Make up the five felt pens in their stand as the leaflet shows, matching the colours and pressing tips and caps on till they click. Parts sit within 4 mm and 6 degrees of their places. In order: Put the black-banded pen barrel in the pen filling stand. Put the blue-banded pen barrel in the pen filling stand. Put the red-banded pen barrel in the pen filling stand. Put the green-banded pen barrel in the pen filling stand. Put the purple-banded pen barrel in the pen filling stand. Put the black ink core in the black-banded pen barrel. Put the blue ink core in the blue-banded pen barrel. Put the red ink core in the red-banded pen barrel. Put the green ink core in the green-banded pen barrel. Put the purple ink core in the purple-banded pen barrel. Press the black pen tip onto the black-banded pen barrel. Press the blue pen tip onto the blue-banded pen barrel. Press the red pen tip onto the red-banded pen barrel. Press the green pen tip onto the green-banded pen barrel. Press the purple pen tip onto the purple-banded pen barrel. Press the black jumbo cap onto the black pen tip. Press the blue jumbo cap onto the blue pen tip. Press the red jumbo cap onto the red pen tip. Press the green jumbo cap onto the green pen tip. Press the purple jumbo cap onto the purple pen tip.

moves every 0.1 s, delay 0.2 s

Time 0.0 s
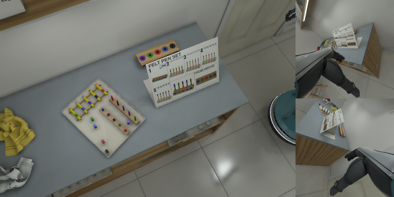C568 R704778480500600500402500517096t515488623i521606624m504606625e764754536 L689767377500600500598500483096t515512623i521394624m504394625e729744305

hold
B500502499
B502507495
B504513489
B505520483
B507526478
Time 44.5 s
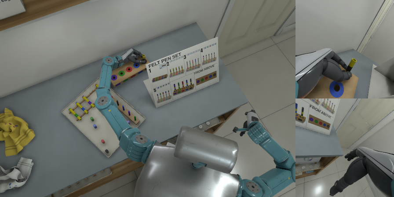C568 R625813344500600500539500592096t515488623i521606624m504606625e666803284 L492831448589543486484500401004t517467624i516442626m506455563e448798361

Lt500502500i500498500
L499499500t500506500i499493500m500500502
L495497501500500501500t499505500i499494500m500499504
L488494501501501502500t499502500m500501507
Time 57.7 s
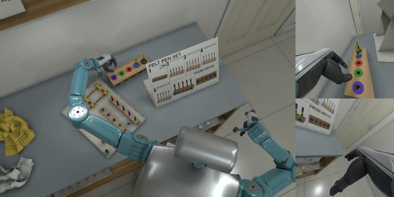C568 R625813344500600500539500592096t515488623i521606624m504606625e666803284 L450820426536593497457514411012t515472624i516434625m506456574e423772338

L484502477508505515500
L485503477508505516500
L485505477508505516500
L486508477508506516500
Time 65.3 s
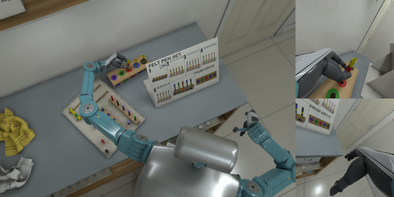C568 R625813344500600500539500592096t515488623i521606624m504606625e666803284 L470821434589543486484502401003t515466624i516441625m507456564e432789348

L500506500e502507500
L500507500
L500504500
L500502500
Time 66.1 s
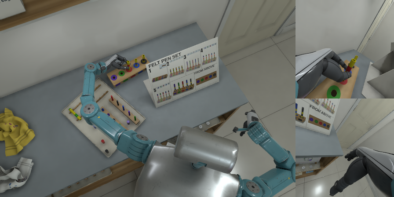C568 R625813344500600500539500592096t515488623i521606624m504606625e666803284 L470824434590542486484501401003t515466624i516441625m507456564e433792348

L500514500e506514502
L500511500t501494498i501506498
L500506500t500498499i500502499
Lt500501500i500499500
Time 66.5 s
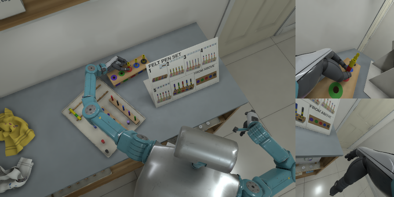C568 R625813344500600500539500592096t515488623i521606624m504606625e666803284 L470829434590542486484501401003t515466624i516441625m507456564e435796349

L500501500t500501500i500499500
Lt500502500i500498500
Lt500502500i500498500
L499500500t500505500i499494500m500500502
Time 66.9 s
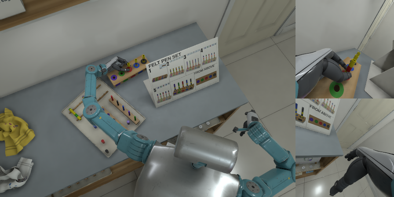C568 R625813344500600500539500592096t515488623i521606624m504606625e666803284 L470830434590542486484501401005t515468624i516439626m507456564e435797349

L494497501t500504500i499495500m500501505
L488494502501501502500m500501504
L480490500503502506500i500499500m499501507
L473487498506503511500
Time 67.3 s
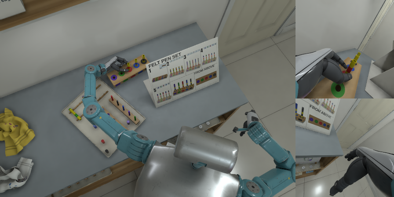C568 R625813344500600500539500592096t515488623i521606624m504606625e666803284 L468829434589542486484501401012t515472624i515434626m507456567e435796349

L467485492508504514500m500500505
L465485487508505516500
L464487481508504517500
L467489478508504517500m500499501
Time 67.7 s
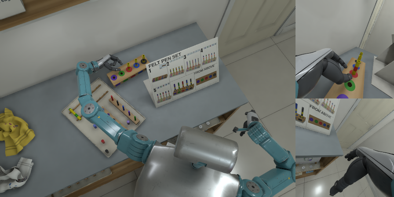C568 R625813344500600500539500592096t515488623i521606624m504606625e666803284 L456825432580558486478507403012t515472624i515434626m506457572e434792350

L474491479507504514500
L481493482506504511500
L485495485505504509500
L484495484505503510500e493475487
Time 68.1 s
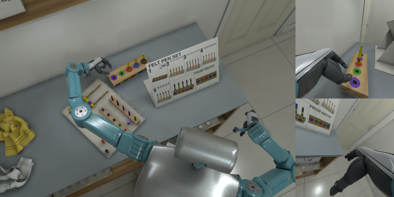C568 R625813344500600500539500592096t515488623i521606624m504606625e666803284 L443821424564576489471512405012t515472624i515434626m507456574e425780341

L480496479506503511500e491476480
L476496474507503513500e489478472
L474497469507504515500e490478469
L474498467508504516500e491479466
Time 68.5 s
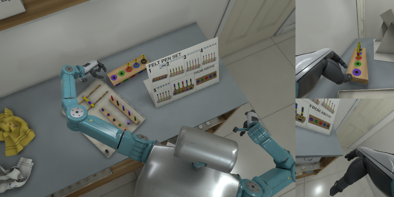C568 R625813344499600500539500592096t515488623i521606624m504606625e666804285 L435819416551586494464515408013t515472624i515434626m507456574e422768335

L474499466508504517500e493481462
L475499465508505517500e494487460
L476500464508505517500e495493458
L476502464508505517500e496500457
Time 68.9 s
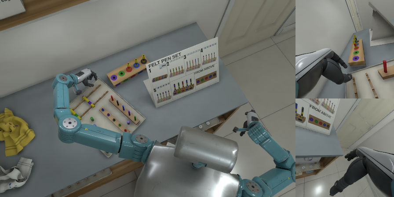C568 R625813344499600500539500592096t515488623i521606624m504606625e666804285 L423819402529596502455516412013t515472624i515434626m507456574e418759319

L477503464508505517500e498505456
L478504464509505517500e501508453
L478506463509505516500e503512454
L479509463508505516500e506511456
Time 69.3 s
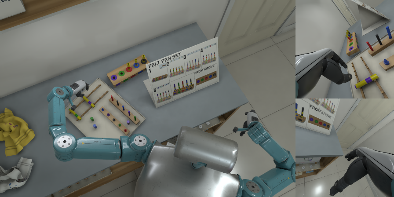C568 R625813344499600500539500592096t515488623i521606624m504606625e666804284 L411820385502599515444514418013t515472624i515434626m507456574e417759295

L480512464508504517500
L481515465508504517500
L484520469508504515500
L488523476507504514500e510514474
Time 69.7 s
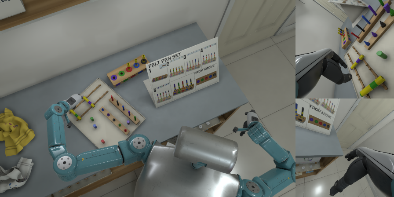C568 R625813344500600500539500592096t515488623i521606624m504606625e666804284 L402824372482595527437510423013t515472624i515434626m507456574e419763281

L493519486504503510500e506509486
L497512494502502506500e503506493
L499507499e501504498
L500504499e500501500
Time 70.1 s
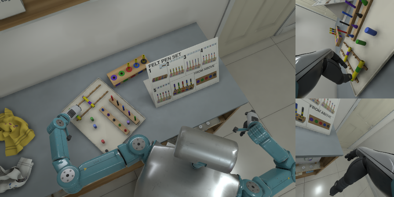C568 R625813344500600500539500592096t515488623i521606624m504606625e666804284 L398832364467587536432504427013t515472624i515434626m507456574e423769270

L500502500500500500500
hold
hold
hold
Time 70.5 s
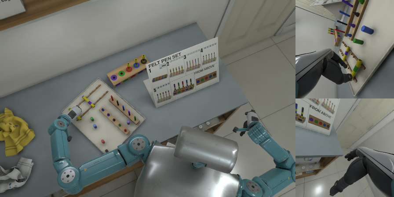C568 R625813344500600500539500592096t515488623i521606624m504606625e666804285 L397834364466587537431504427013t515472624i515434626m507456574e424770269

hold
L500507500
L501514500
L500516500
L500514500
L500509500
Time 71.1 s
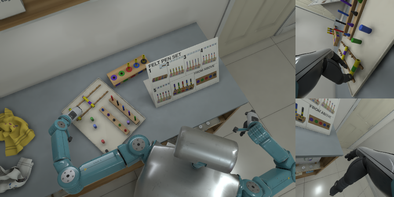C568 R625813344500600500539500592096t515488623i521606624m504606625e666804285 L398837364466587537431504427013t515472624i515434626m507456574e423773270

L500505500
hold
hold
Lt500498500i500504500
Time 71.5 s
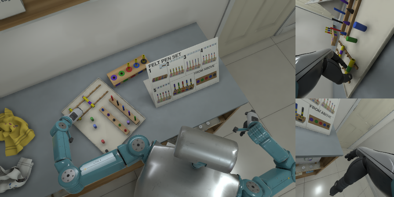C568 R625813344500600500539500592096t515488623i521606624m504606625e666804285 L397841364466587537431504427013t515472624i515434626m507456574e423775270

Lt500496500i500506500
Lt500496500
Lt500496500i501506500
Lt500496500i501506500
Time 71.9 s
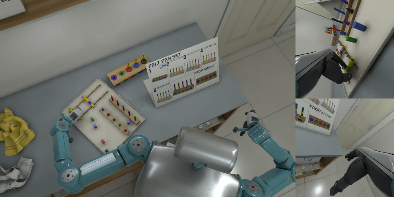C568 R625813344500600500539500592096t515488623i521606624m504606625e666804285 L397841364466587537431504427007t515469624i515438626m507456574e423775270

Li501504500
Lt500501500i500503499
L500501500t501496499i501507498
Lt501492497i502510496m500500497
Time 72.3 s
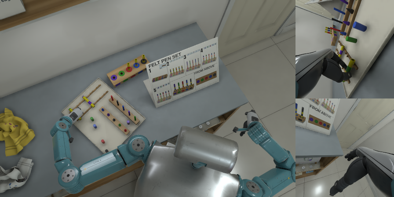C568 R625813344500600500539500592096t515488623i521606624m504606625e666804285 L397841364466587537431504427004t515468625i516441626m507456574e423775270

L500500500t501491497i502511496
L500499500t501491498m500500497
L500493500i501510497m500500497
L500486501499499498500m500500497
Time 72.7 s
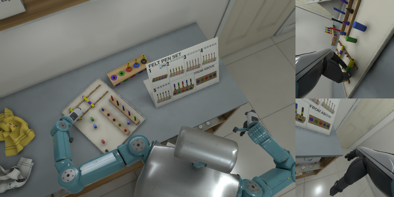C568 R625813344500600500539500592096t515488623i521606624m504606625e666804285 L398841364466587537431504427003t515467624i516442625m507456571e423775270

L503477504496498494500m500500497
L507470510494498489500
L513468517492497486500t500490497m500500497e493472523
L519469523490496484500
